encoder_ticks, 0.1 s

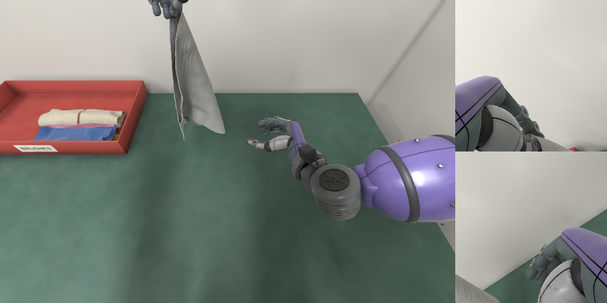R joints 101 53 -125 133 155 66 3, 460 -74 184, 48 77 -42, 85 -53 1, 46, tips 15 16 125, 21 77 125, 4 78 125, -12 78 122. L joints 154 18 -119 109 67 -93 106, 543 95 414, 32 33 -89, -83 -35 -43, 0, tips 15 -48 123, 22 -54 127, 5 -45 124, -13 -47 121. Torso joints 471. Base. Head 0 54. Camera 140 0 550, 59 0 -81, 0 -100 0
3201,2654,629,3563,3813,2796,2086,46,15,16,125,21,77,125,4,78,125,-12,78,122,3795,2248,698,3285,2810,989,3249,0,15,-48,123,22,-54,127,5,-45,124,-13,-47,121,471,0,0,2048,2049,2663

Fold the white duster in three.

3149,2563,671,3558,3846,2942,2087,46,15,16,125,21,78,125,4,78,125,-12,77,122,3786,2212,678,3267,2784,951,3288,0,20,-81,102,19,-28,114,5,-36,118,-13,-48,121,471,0,0,2048,2047,2663
